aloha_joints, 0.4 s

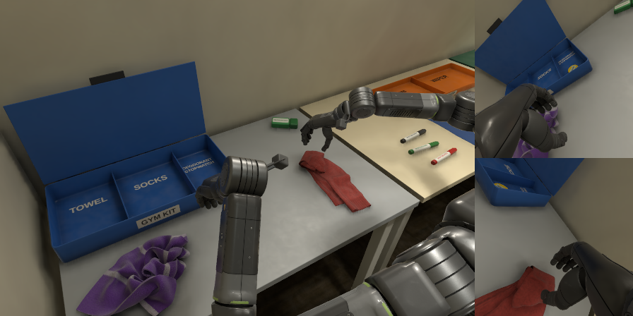R joints 92 25 -83 86 60 -60 37, 623 -27 99, 5 2 -100, 88 47 5, 50, tips 15 14 124, 21 79 125, 4 79 125, -13 80 122, -28 82 109. L joints 30 70 9 123 66 -95 32, 435 403 192, 0 0 -100, -100 -9 0, 51, tips 15 -14 124, 21 -80 125, 4 -80 126, -12 -81 121, -28 -83 109. Torso joints 187. Base. Camera -42 607 777, 69 -35 -64, -47 -88 -3
[0.518, 1.218, 0.151, 2.141, 1.158, -1.651, 0.551, 0.54, 0.015, -0.014, 0.124, 0.021, -0.080, 0.125, 0.004, -0.080, 0.126, -0.012, -0.081, 0.121, -0.028, -0.083, 0.109, 1.597, 0.441, -1.441, 1.494, 1.044, -1.050, 0.644, 0.52, 0.015, 0.014, 0.124, 0.021, 0.079, 0.125, 0.004, 0.079, 0.125, -0.013, 0.080, 0.122, -0.028, 0.082, 0.109, 0.187, 0.000, 0.000, 0.000]

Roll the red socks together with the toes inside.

[0.517, 1.217, 0.152, 2.139, 1.158, -1.650, 0.549, 0.54, 0.015, -0.013, 0.124, 0.021, -0.080, 0.125, 0.004, -0.080, 0.126, -0.012, -0.081, 0.121, -0.028, -0.083, 0.109, 1.607, 0.286, -1.451, 1.185, 1.222, -1.127, 0.418, 0.50, 0.015, 0.015, 0.124, 0.021, 0.078, 0.125, 0.004, 0.078, 0.125, -0.013, 0.079, 0.122, -0.028, 0.081, 0.109, 0.187, 0.000, 0.000, 0.000]
